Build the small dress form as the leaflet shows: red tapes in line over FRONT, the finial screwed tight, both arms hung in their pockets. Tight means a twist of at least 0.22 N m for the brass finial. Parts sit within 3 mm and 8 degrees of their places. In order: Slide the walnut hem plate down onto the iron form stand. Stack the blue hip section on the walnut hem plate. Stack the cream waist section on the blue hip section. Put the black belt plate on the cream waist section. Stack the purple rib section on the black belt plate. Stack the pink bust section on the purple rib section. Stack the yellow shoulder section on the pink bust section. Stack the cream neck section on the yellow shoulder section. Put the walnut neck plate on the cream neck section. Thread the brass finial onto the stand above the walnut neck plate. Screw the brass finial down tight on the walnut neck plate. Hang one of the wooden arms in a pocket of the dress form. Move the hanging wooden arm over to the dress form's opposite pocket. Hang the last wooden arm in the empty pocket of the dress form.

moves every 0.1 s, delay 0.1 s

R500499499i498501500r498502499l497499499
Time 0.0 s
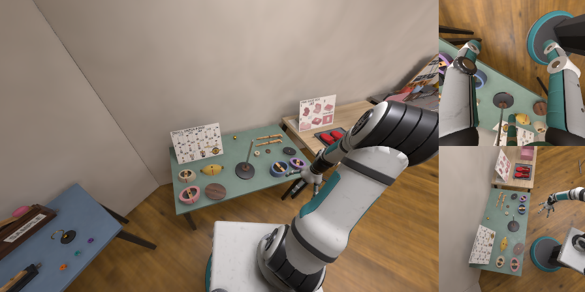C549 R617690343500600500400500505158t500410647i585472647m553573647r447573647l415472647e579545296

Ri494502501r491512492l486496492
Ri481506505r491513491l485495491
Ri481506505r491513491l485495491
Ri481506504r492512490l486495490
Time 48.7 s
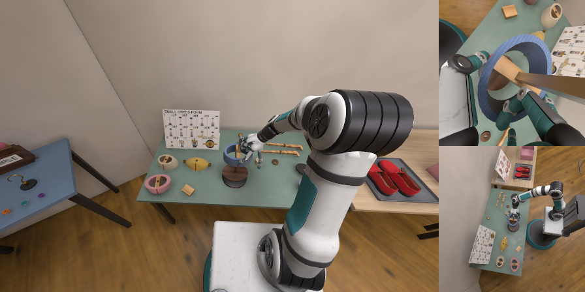C549 R531660374450586506529510595155t500428647i480507593m537557653r431595629l388464629e552537295

R501547499
R501545499
R501542500
R501534500
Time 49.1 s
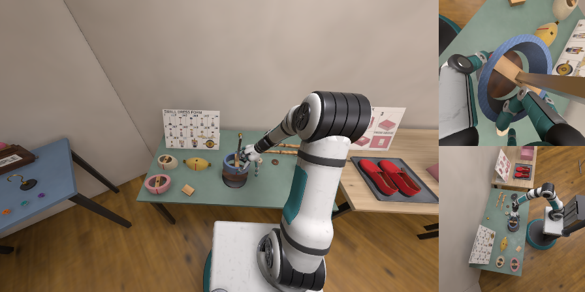C549 R531680374450586506529510595155t500429647i480507593m537557653r431595629l388464629e554546308

R501525499t500500499
R501517499
R501512499
R501505499t500505501
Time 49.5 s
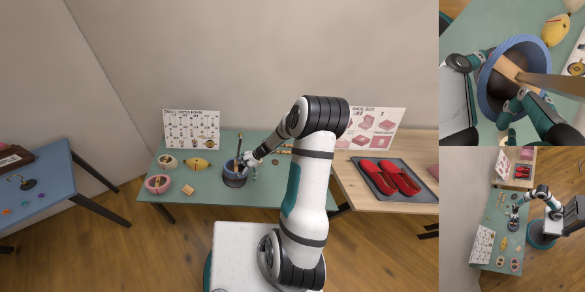C549 R531693374450586507529510595156t500426646i480507593m537555654r431595629l388464629e555552316

Rt500508502
R500500498t500511502
hold
Rt500493500m505506499
Rt500494501m513515495
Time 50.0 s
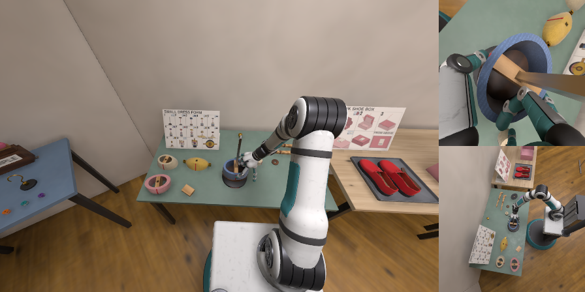C549 R531694374450586507530510595156t500427647i480507593m538555654r431595629l388464629e556553317

Rm513515495
Rt500493500m509511495
Rt500492499m503504497
Rt500495499m502502497
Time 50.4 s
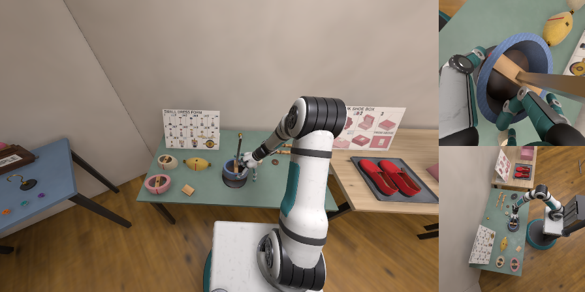C549 R531694374450586507530510595158t500417647i480507593m550570649r431595629l388464629e556553317

Rt500500499m501500498
Rt500502500m499498499
hold
hold
R501490499
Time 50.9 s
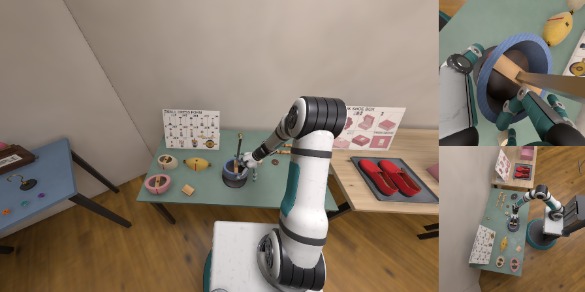C549 R531694374450586507530510595158t500416647i480507593m550568647r431595629l388464629e555553317

R501480500500499499500
R504470502501497499500
R508466507502492499500
R515472519503484498500
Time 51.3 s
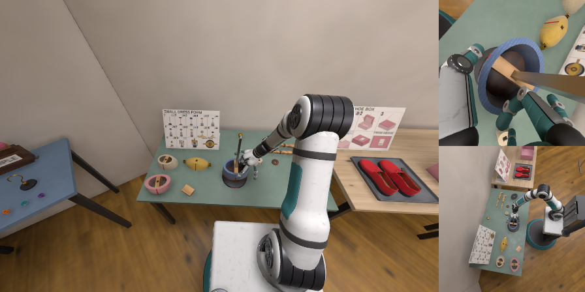C549 R532687374451587506528509596158t500416647i480507593m549568647r431595629l388464629e555549312

R520481531503477497500
R514490540501477496500
R501496544499480495500
R481499544498486494500
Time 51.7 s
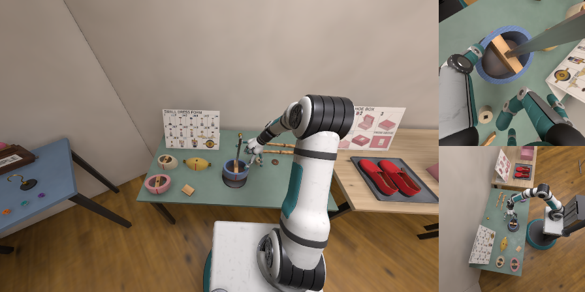C549 R538678386454589496500505600158t500416647i480507593m549568647r431595629l388464629e556552316

R464499541497492493500
R451500534496497493500
R444502527496501494500
R440503519497503494500
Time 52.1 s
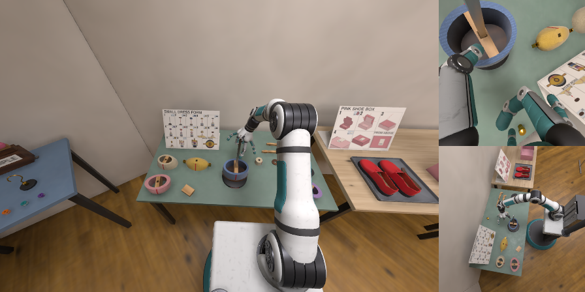C549 R525678403464592485486511598158t500416647i480507593m549568647r431595629l388464629e547565327

R439504513499504494500
R438505507500506494500
R438507502500507494500
R438508498500508494500
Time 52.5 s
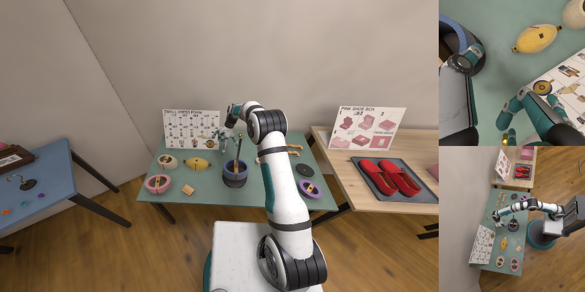C549 R500681410472595483493516599158t500416647i480507593m549568647r431595629l388464629e533573331

R439509495501508495500
R439509493502509496500
R439510492503510497500
R439511491503511498500
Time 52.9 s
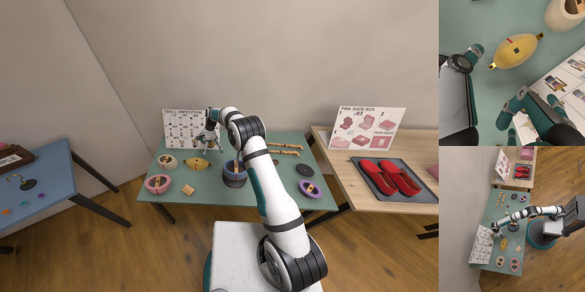C549 R473685409479597487507515599158t500416647i480507593m549568647r431595629l388464629e519580331

R439511490504511499500
R440512489504512501500
R440512489503513502500
R440512489503513503500
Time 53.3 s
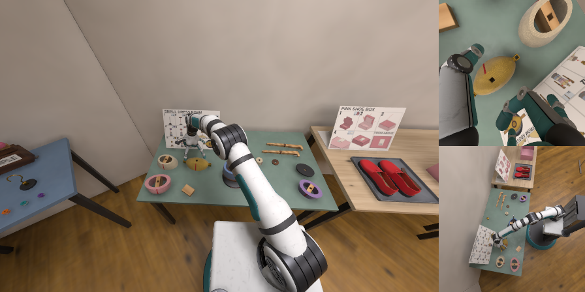C549 R447691405479598495524510597158t500416647i480507593m549568647r431595629l388464629e506586328

R441513489504513504500
R446512489504512505500
R453510490504511505500
R466507492503509505500
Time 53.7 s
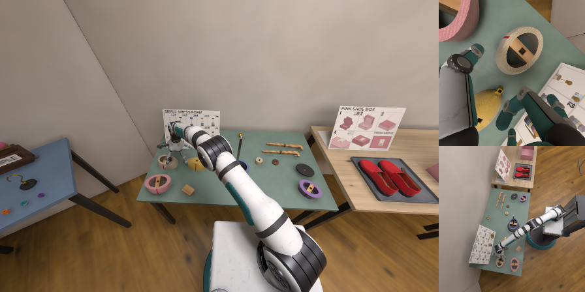C549 R419697401474597504543507590158t500416647i480507593m549568647r431595629l388464629e493599323

R479504495502506504500
R490501498
R496500498
hold
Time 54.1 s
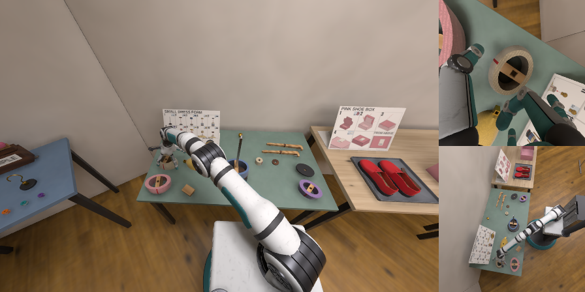C549 R410699399471595508549507587158t500416647i480507593m549568647r431595629l388464629e491602322

hold
hold
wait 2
R502498499
hold
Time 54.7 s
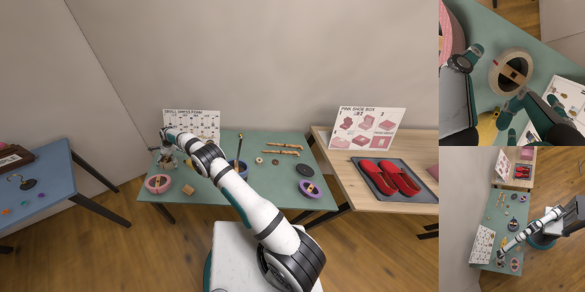C549 R410699399471595508549507587158t500416647i480507593m549568647r431595629l388464629e491602322

R501498499
R501498499
hold
R501499499
R501504499
R501510498
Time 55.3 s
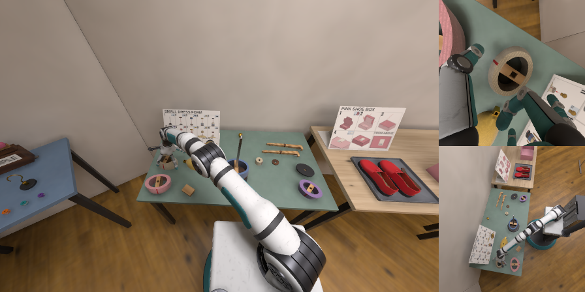C549 R410699399471595508549507587158t500416647i480507593m549568647r431595629l388464629e491602322

R501513498500501501500
R501513499
R502512499
R501512499501500500500
